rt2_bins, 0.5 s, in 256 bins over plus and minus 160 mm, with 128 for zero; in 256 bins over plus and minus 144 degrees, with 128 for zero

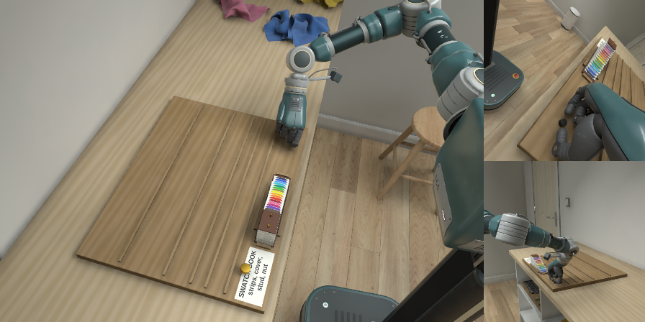R 375 -298 18, 0 -1 -100, -7 100 -1, 13, tips 17 27 106, 18 66 108, 6 44 74, -9 40 66, -21 39 59. Base. Camera 442 506 815, 6 -65 -75, -98 -17 7

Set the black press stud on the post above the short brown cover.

0 128 127 126 128 128 128 240 128 132 128 128 124 128 128 128 128 128 128 128 128 128 128 128 128 128
